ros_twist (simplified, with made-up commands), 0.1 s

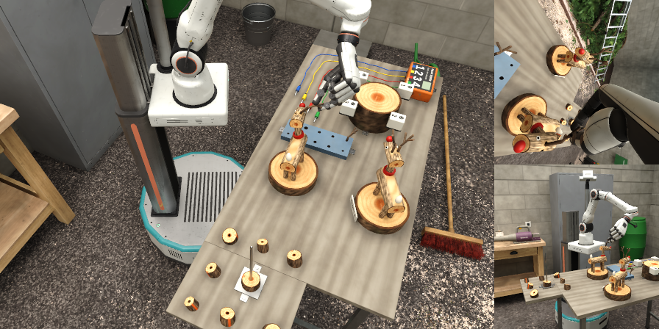R 494 -213 1148, -69 -28 -67, 56 -79 -25, 0, tips 15 57 176, 24 79 178, 10 65 89, -14 61 80, -31 60 72. Base. Camera 244 -1112 2026, 1 60 -80, 100 -2 0

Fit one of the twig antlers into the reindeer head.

twist: {linear: {x: 0.013, y: -0.007, z: 0.016}, angular: {x: 0.00, y: 0.00, z: 0.00}}
gripper: {position: 0.000}
thumb: {thumb_x: 0.000, thumb_y: 0.000, thumb_z: 0.000}
index: {index_x: 0.000, index_y: 0.000, index_z: 0.000}
middle: {middle_x: 0.000, middle_y: 0.000, middle_z: 0.000}
ring: {ring_x: 0.000, ring_y: 0.000, ring_z: 0.000}
little: {little_x: 0.000, little_y: 0.000, little_z: 0.000}
cmd_vel: {linear: {x: 0.000, y: 0.000}, angular: {z: 0.00}}
